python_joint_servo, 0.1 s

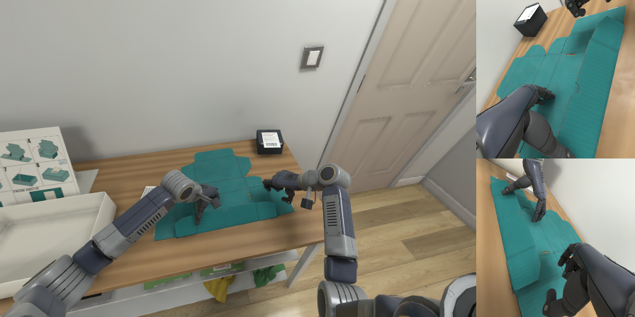R joints 19 23 -4 85 43 -84 -60, 527 -191 54, 12 13 -98, 63 76 17, 29, tips 16 16 107, 16 77 108, 6 44 74, -10 40 66, -22 39 59. L joints 32 46 -77 85 38 -68 14, 512 63 25, -12 9 -99, -83 53 15, 96, tips 16 17 121, 21 -106 124, 4 -113 124, -13 -107 122, -28 -104 102. Torso joints 592. Base. Camera 111 -9 658, 72 -7 -69, -10 -99 0
right.servo_j([0.333, 0.398, -0.077, 1.483, 0.754, -1.474, -1.051])
right.gripper.move(0.029)
right.move_thumb(0.016, 0.016, 0.107)
right.move_index(0.016, 0.077, 0.108)
right.move_middle(0.006, 0.044, 0.074)
right.move_ring(-0.010, 0.040, 0.066)
right.move_little(-0.022, 0.039, 0.059)
left.servo_j([0.554, 0.811, -1.341, 1.481, 0.668, -1.192, 0.240])
left.gripper.move(0.096)
left.move_thumb(0.016, 0.017, 0.121)
left.move_index(0.021, -0.106, 0.124)
left.move_middle(0.004, -0.113, 0.124)
left.move_ring(-0.013, -0.107, 0.122)
left.move_little(-0.028, -0.104, 0.102)
torso.move(0.592)
base.move(0.000, 0.000, 0.000)

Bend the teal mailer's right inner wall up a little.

right.servo_j([0.397, 0.561, -0.074, 1.200, 0.813, -1.548, -1.284])
right.move_thumb(0.017, 0.016, 0.107)
right.move_little(-0.021, 0.039, 0.060)
left.servo_j([0.550, 0.808, -1.345, 1.456, 0.675, -1.180, 0.224])
left.move_thumb(0.012, 0.003, 0.125)
left.move_middle(0.004, -0.111, 0.125)
